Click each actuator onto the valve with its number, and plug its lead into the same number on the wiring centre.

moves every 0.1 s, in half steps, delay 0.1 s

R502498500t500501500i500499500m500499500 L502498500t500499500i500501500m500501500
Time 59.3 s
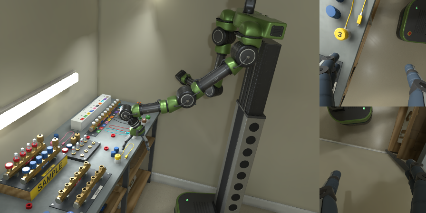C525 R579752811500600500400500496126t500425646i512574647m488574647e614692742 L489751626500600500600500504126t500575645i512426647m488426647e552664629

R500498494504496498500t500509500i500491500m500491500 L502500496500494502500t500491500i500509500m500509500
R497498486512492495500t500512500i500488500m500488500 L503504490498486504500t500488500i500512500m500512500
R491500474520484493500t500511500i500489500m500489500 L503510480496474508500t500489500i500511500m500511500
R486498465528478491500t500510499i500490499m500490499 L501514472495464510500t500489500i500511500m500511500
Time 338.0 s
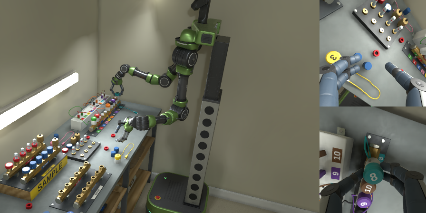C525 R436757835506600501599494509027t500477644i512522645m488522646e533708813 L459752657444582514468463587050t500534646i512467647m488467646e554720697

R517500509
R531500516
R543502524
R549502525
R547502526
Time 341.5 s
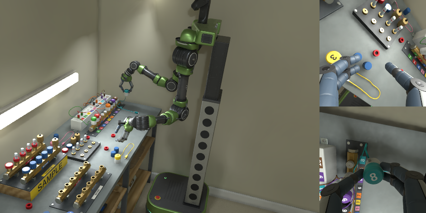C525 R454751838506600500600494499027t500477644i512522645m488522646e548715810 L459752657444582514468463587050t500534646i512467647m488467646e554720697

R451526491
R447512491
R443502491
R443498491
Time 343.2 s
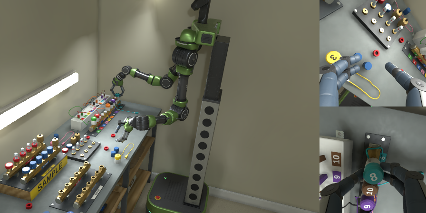C525 R437760835501600500600499499027t500477644i512522645m488522646e537710812 L459752657444582514468463587050t500534646i512467647m488467646e554720697

R502542500
R502542500t500534484i500469485m500467484
R504540498
R504538498498500500500t500537479i500472489m500470487
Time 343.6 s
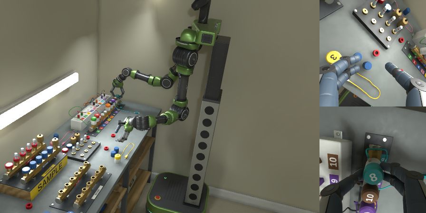C525 R436763835500600500600500499027t500477644i512522645m488522645e537710812 L459752657444582514468463587050t500534646i512467647m488467646e554720697

hold
hold
R504524498
R506512498
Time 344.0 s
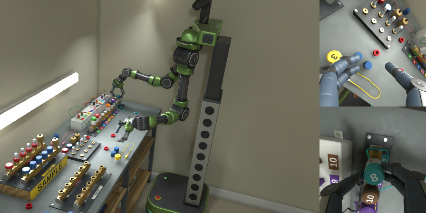C525 R436764835499600500600501499027t500479643i512523644m488523645e537710812 L459752657444582514468463587050t500534646i512467647m488467646e554720697

R506502498
R506494498
R506492498
hold
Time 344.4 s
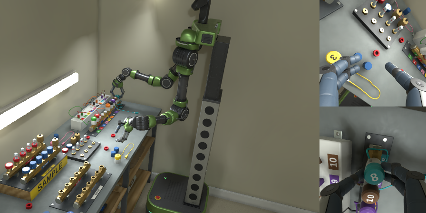C525 R436763835500600499600500499027t500479643i512523645m488523645e537710812 L459752657444582514468463587050t500534646i512467647m488467646e554720697

hold
hold
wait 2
R502496498t500519492i500484495m500483495
R502498500t500501500i500499500m500499500
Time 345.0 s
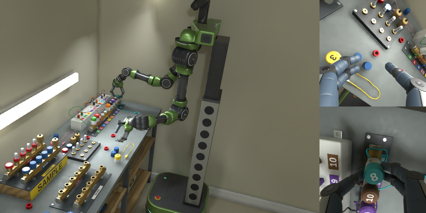C525 R436763835500600499600500499027t500478644i512523645m488523645e537710812 L459752657444582514468463587050t500534646i512467647m488467646e554720697

Rt500499500i500501500m500501500
Rt500498500i500503500m500503500
R500500500t500498500i500504500m500504500
Rt500495500i500506500m500506500
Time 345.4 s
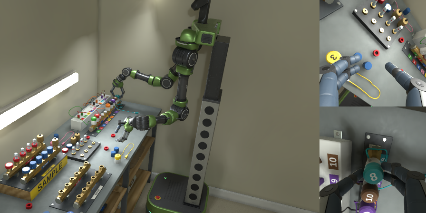C525 R436763835500600499600500499033t500475644i512525645m488525646e537710812 L459752657444582514468463587050t500534646i512467647m488467646e554720697

Rt500494501i500506501
Ri500504501
Rt500497501m500502501
hold
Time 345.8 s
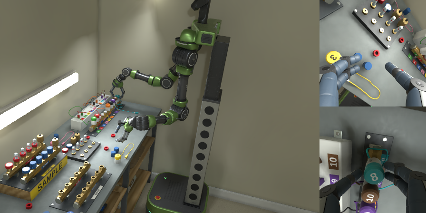C525 R436763835500600499600500499044t500469645i512531646m488530646e537710812 L459752657444582514468463587050t500534646i512467647m488467646e554720697

R502494500t500499500
R502476500t500499500
R502454500498498500500
R506440498498490502500
R514438495496478502500t500504500i500496500m500495500
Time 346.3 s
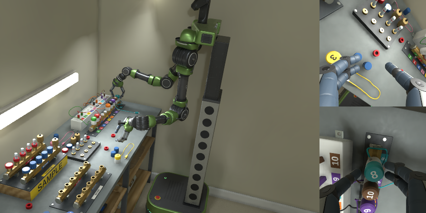C525 R436761835500600499600500499046t500468645i512531646m488532647e537710812 L459752657444582514468463587050t500534646i512467647m488467646e554720697

R531448486494464502500t500512500i500488500m500488500
R547462478492456500500m500488500
R560482469492450498500t500504499i500497499m500496499
R570500464494448494500t500517494i500487496m500486496
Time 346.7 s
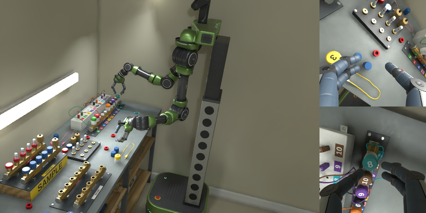C525 R438753834499600497599501511033t500474645i512525646m488525647e539711812 L459752657444582514468463587050t500534646i512467647m488467646e554720697

R572518462493448490500t500504499i500497499m500496499
R572528462493448486500t500515495i500488497m500487496
R568534464493450482500t500494503i500503502m500503502
R564538467493452478500t500503500i500498500m500497500
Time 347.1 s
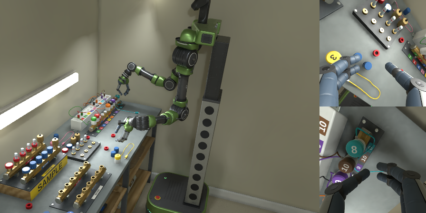C525 R450753828504600494591499540011t500486643i512515644m488514645e544713811 L459752657444582514468463587050t500534646i512467647m488467646e554720697

R560540467493454474500t500492504i500505503m500507503
R556540469490456470500t500495502
R552540469490458466500
R551538471490460464500m500502500
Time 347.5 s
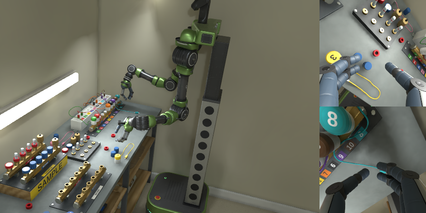C525 R460760823518598493578490562016t500483645i512517646m488517646e545714811 L459752657444582514468463587050t500534646i512467647m488467646e554720697

R549538473490462464500i500501500
R547536476488464463500
R545534476488464463500
R543532476488466461500
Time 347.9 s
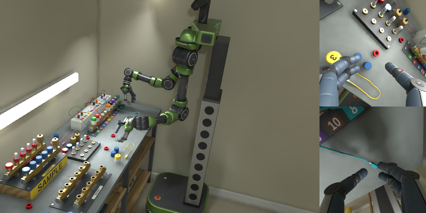C525 R468766818538592494560480577020t500481645i512518647m488518646e540712811 L459752657444582514468463587050t500534646i512467647m488467646e554720697

R543532476488466463500
R541528476488468463500
R537522478488472467500
R529516482491478474500
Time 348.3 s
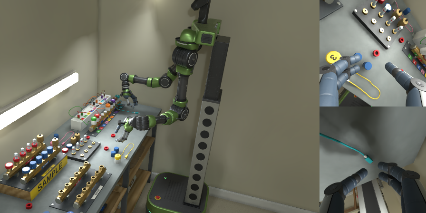C525 R475771815557582497540475588020t500481645i512519647m488518646e533708811 L459752657444582514468463587050t500534646i512467647m488467646e554720697

R519508489493486484500
hold
hold
R504500500
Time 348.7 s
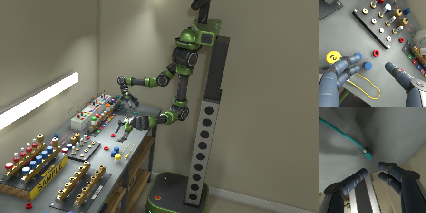C525 R478773812566575500528475593020t500481645i512519647m488518646e529706811 L459752657444582514468463587050t500534646i512467647m488467646e554720697

hold
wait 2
R502516502
R502532502500500498500
R500544502
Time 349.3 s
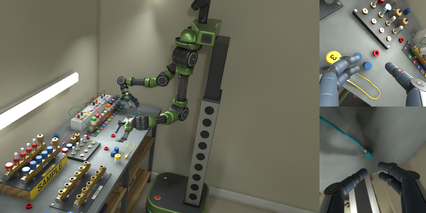C525 R478773812566575500528475593020t500481645i512519647m488518646e528705811 L459752657444582514468463587050t500534646i512467647m488467646e554720697

R500546500
R500542500
R502536500
R502522500
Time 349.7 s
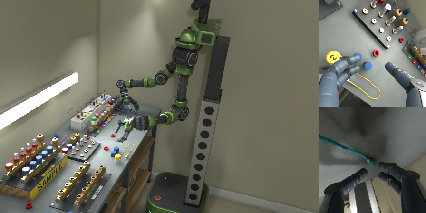C525 R478780813567574500528475593020t500481645i512519647m488518646e524703812 L459752657444582514468463587050t500534646i512467647m488467646e554720697

R504512500
hold
Rt500503500i500495499m500496500
Rt500503501i500495500
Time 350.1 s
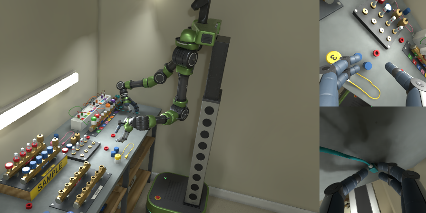C525 R478783812567574500528475593019t500482645i512519647m488518646e523701812 L459752657444582514468463587050t500534646i512467647m488467646e554720697

Rt500503501i500495500m500495500
Rt500503501i500495500m500495500
Rt500504500i500495500m500495500
Rt500504500i500494500m500495500
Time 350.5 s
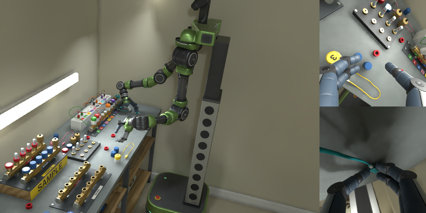C525 R478783812567574500528475593011t500486645i512514647m488514646e523701812 L459752657444582514468463587050t500534646i512467647m488467646e554720697

Rt500502500m500495500
Rt500499500i500499499m500495500
Ri500500499m500495500
Rt500508497i500492497m500495498
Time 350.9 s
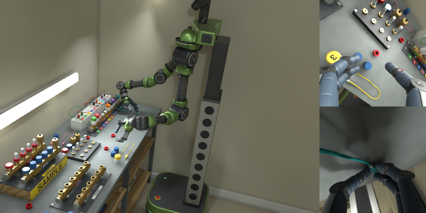C525 R478783813567574500528475593006t500488646i512513647m488508647e523701812 L459752657444582514468463587050t500534646i512467647m488467646e554720697

Rt500523488i500481492m500485492
Rt500535477i500471485m500475484
Rt500535474i500467481m500475484
Rt500531478i500465481m500481488
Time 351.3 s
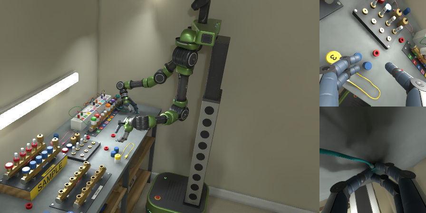C525 R478783812567574500528475593000t500493643i512513647m488499642e523701812 L459752657444582514468463587050t500534646i512467647m488467646e554720697

Rt500529480i500464480
Rt500528481m500484490
hold
hold
R504476502498500504500
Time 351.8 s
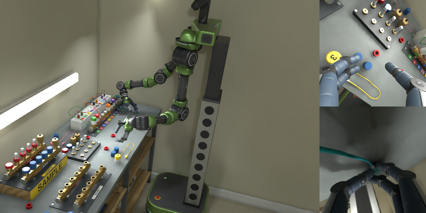C525 R478783812567574500528475593000t500495642i512514647m488496641e523702812 L459752657444582514468463587050t500534646i512467647m488467646e554720697

R502448502499500510500
R494414504495502522500t500526484i500464480m500486491
R488392505494502534500t500521488i500468483m500489494
R476384505492502544500t500523487i500467482m500488493
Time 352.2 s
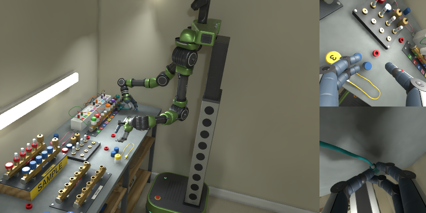C525 R477775813562579499530478593000t500494642i512514647m488496641e528706811 L459752657444582514468463587050t500534646i512467647m488467646e554720697

R464384508493500548500t500527482i500464479m500485490
R449388513495500550500t500529481i500463478m500483489
R437390517495500550500t500528481
R425386524497502550500
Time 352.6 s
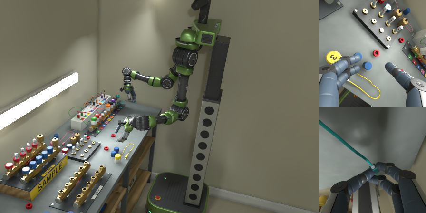C525 R471758814540592496534490593000t500494642i512514647m488496641e538711811 L459752657444582514468463587050t500534646i512467647m488467646e554720697

R421382530497502548500
R416378534496504546500t500526484i500464479m500486491
R412380537498504546500t500521488i500468482m500490494
R406384535500504544500t500516492i500472485m500494496
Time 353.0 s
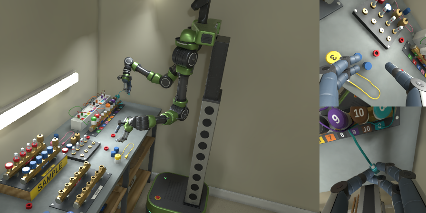C525 R457741818515599493537501593000t500494642i512514647m488496641e536709813 L459752657444582514468463587050t500534646i512467647m488467646e554720697

R400390535500504544500t500510496i500476489m500498499
R394396532502504544500t500509496i500477489m500498499
R385406526502504544500t500510496
R377424515502506544500
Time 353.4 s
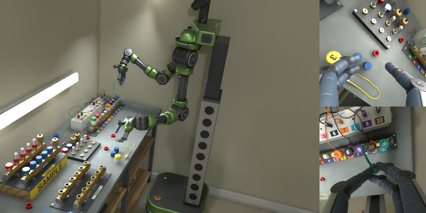C525 R441724823492599493538509592000t500492644i512513647m488498642e529705817 L459752657444582514468463587050t500534646i512467647m488467646e554720697

R370444503504506544500
R373478485504508544500t500516493i500475488m500494497
R382512470506508546500t500519490i500473486m500491495
R402548455506510546500t500523487i500470483m500489493
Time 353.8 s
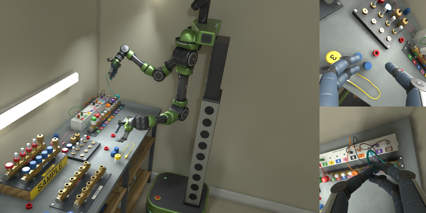C525 R420716823470595495538516591000t500492644i512513647m488497642e521699819 L459752657444582514468463587050t500534646i512467647m488467646e554720697

R425574450506512546500t500526484i500467481m500487491
R455588452508512546500t500528481i500464478m500485489
R484596461508512546500t500529480i500463477m500484489
R509606472510514546500
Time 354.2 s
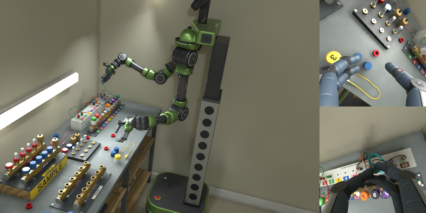C525 R408726816448586501538522590000t500494643i512513647m488496640e524702813 L459752657444582514468463587050t500534646i512467647m488467646e554720697

R523616479510516544500t500528481i500462476m500485490
R525622489508514538500
R522618495508512530500t500526484i500463478m500487492
R516602499505508520500t500521488i500467481m500490494
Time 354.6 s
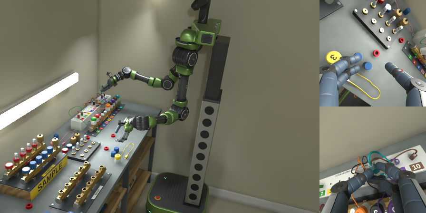C525 R409744813431572509539527588000t500494643i512514647m488495640e538711808 L459752657444582514468463587050t500534646i512467647m488467646e554720697

R508584502t500516493i500471485m500494497
R494556508t500510496i500475487m500498499
R479532515t500509497i500477489m500499500
R469514520t500511495
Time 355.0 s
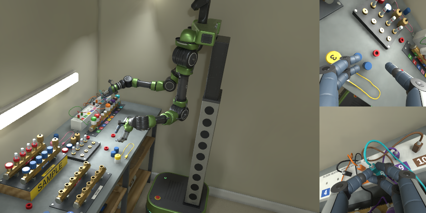C525 R410756814427567512540528587000t500492644i512513647m488496641e543713807 L459752657444582514468463587050t500534646i512467647m488467646e554720697

R465506522
R475504515
Rt500517491i500482493m500497498
hold
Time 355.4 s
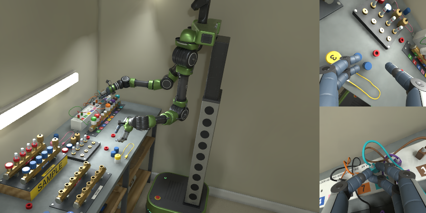C525 R405758817427567512540528587000t500492644i512513647m488497642e537710808 L459752657444582514468463587050t500534646i512467647m488467646e554720697

hold
hold
R504506500502500502500
R506512500502500504500
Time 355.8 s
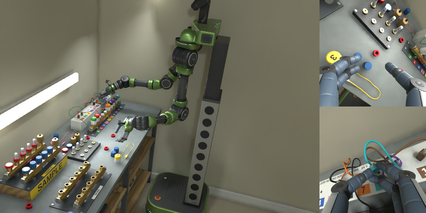C525 R404758817427567512540528587000t500493644i512514648m488497642e536710809 L459752657444582514468463587050t500534646i512467647m488467646e554720697

R506518500
R504518500
R502518500
R500518502
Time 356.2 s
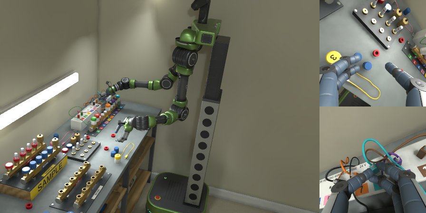C525 R405760817426566513540528588000t500493644i512514648m488497642e536710809 L459752657444582514468463587050t500534646i512467647m488467646e554720697

hold
Rt500518490i500477490m500494497
R502508500t500521487i500474488m500491495
Rt500525484i500471485m500488493
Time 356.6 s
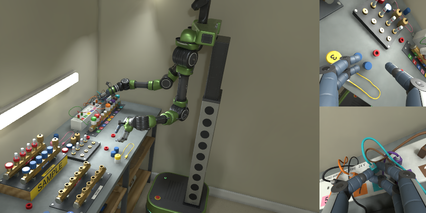C525 R405762817426565513540528588000t500494643i512514648m488497642e535710809 L459752657444582514468463587050t500534646i512467647m488467646e554720697

R502506500500500500500t500527481i500468483m500486491
Rt500529479i500465481m500484490
Rt500530478i500464480m500484489
hold
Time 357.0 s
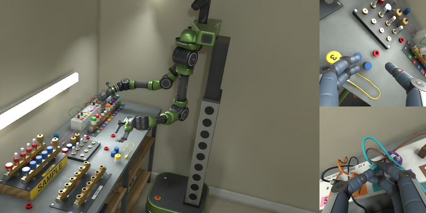C525 R404762817425565513540528588000t500496641i512515648m488496641e535710809 L459752657444582514468463587050t500534646i512467647m488467646e554720697

Rt500529479i500463479
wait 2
R502504498
R502504496
R502510494
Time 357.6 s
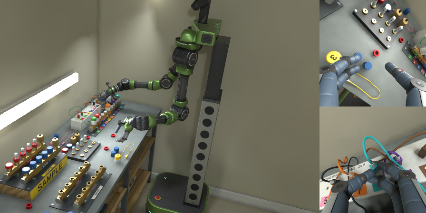C525 R404762817425565513540528588000t500496641i512515648m488495640e535710809 L459752657444582514468463587050t500534646i512467647m488467646e554720697

R502514496
R502520496500500498500
R502524496
R502524496
